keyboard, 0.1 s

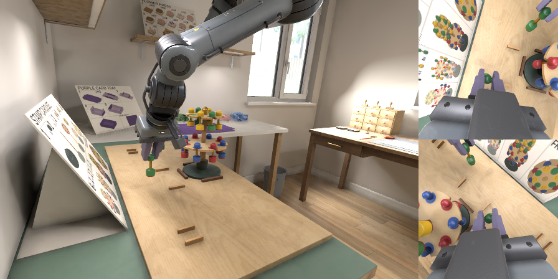R -163 189 784, -6 85 -53, -99 0 11, 19. L -153 205 590, -30 85 43, 82 0 57, 19. Base. Camera 335, 2 25 97, 100 -6 0

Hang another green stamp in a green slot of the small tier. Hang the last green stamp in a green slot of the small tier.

R> d16 r9 w13 e2 x19 L> d4 r9 w7 e4 x19
